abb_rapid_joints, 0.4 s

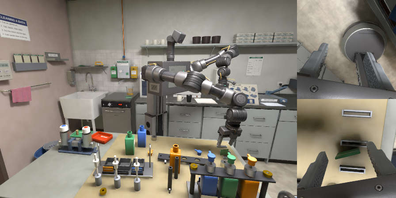R joints 88 2 -122 47 -66 35 -9, 605 -121 81, -22 14 -97, 54 84 0, 66. L joints 123 35 -119 135 -65 13 -4, 398 238 261, 0 0 -100, -18 -98 0, 60. Torso joints 834. Base. Camera 901 -960 553, -74 62 -25, 65 76 0
T_ROB_R: MoveAbsJ [88.1,2.4,-122.3,46.9,-66.2,34.9,-8.7], vmax, fine, tool0;
T_ROB_R: g_MoveTo 65.8;
T_ROB_L: MoveAbsJ [123.0,34.8,-119.1,135.1,-64.8,12.5,-4.2], vmax, fine, tool0;
T_ROB_L: g_MoveTo 60.1;
Set_torso [834.1];
Set_base [0.0,0.0,0.0];

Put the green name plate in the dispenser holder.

T_ROB_R: MoveAbsJ [87.9,1.9,-122.6,46.1,-66.0,35.2,-8.8], vmax, fine, tool0;
T_ROB_L: MoveAbsJ [123.0,35.0,-119.1,135.1,-64.8,12.6,-4.4], vmax, fine, tool0;
